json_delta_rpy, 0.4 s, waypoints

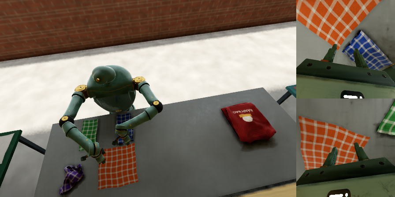R 638 -118 887, -3 -4 -100, -88 -48 5, 53. L 538 64 889, -3 -3 -100, -88 -48 4, 53. Base. Camera 1002 205 1955, -62 7 -78, 17 99 -4

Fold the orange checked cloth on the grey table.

{"right": {"position": {"x": 32.2, "y": -8.2, "z": -9.4}, "rotation": {"roll": 1.7, "pitch": -2.3, "yaw": -28.4}}, "left": {"position": {"x": 131.8, "y": 53.4, "z": -9.0}, "rotation": {"roll": 2.0, "pitch": -1.7, "yaw": -28.1}}, "base": {"forward": 0.1, "left": 0.0, "turn_left": 0.0}}
